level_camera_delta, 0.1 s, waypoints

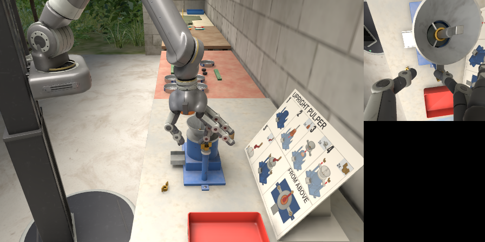R 28 460 714, 7 100 -1, 99 -7 -14, 42, tips 0 -31 176, 30 125 157, 0 34 179, -30 125 157. Camera 623, 0 48 88, 100 0 0

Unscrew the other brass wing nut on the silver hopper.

R520500469499503501494t500500500i500499501m500493498r500499501
